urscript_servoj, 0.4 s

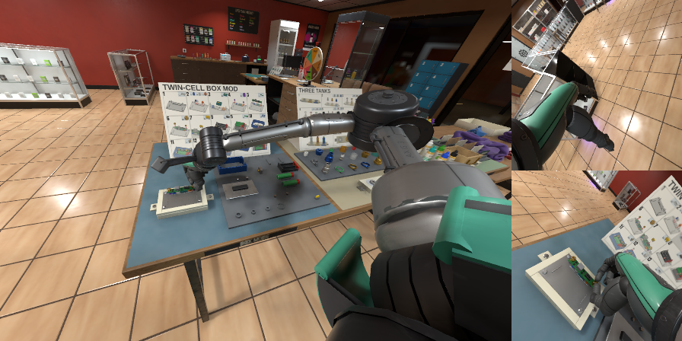R joints 121 58 -120 118 56 -59 75, 535 -194 37, 6 1 -100, 100 -4 5, 0, tips 17 36 106, 19 56 108, 7 44 72, -10 41 65, -21 40 59. L joints 109 68 -61 106 69 -112 58, 477 359 298, 0 0 -100, -85 -53 0, 96, tips 15 12 123, 21 -106 124, 4 -106 125, -13 -107 122, -28 -104 102. Torso joints 233. Base. Head -40 30. Camera 130 -59 400, 59 -56 -59, -64 -76 9
servoj([2.1072, 1.0092, -2.0942, 2.0621, 0.9754, -1.0223, 1.3142]) # right
rq_move(255) # right
set_thumb([0.017, 0.036, 0.106]) # right
set_index([0.019, 0.056, 0.108]) # right
set_middle([0.007, 0.044, 0.072]) # right
set_ring([-0.010, 0.041, 0.065]) # right
set_little([-0.021, 0.040, 0.059]) # right
servoj([1.9054, 1.1824, -1.0590, 1.8524, 1.1993, -1.9465, 1.0090]) # left
rq_move(0) # left
set_thumb([0.015, 0.012, 0.123]) # left
set_index([0.021, -0.106, 0.124]) # left
set_middle([0.004, -0.106, 0.125]) # left
set_ring([-0.013, -0.107, 0.122]) # left
set_little([-0.028, -0.104, 0.102]) # left
set_torso([0.233])
set_base([0.000, 0.000, 0.0000])
set_head([-0.7038, 0.5224])

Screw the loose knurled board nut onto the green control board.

servoj([2.1062, 1.0089, -2.0949, 2.0628, 0.9737, -1.0219, 1.3158]) # right
rq_move(244) # right
set_thumb([0.020, 0.033, 0.105]) # right
set_index([0.018, 0.061, 0.108]) # right
set_ring([-0.010, 0.041, 0.064]) # right
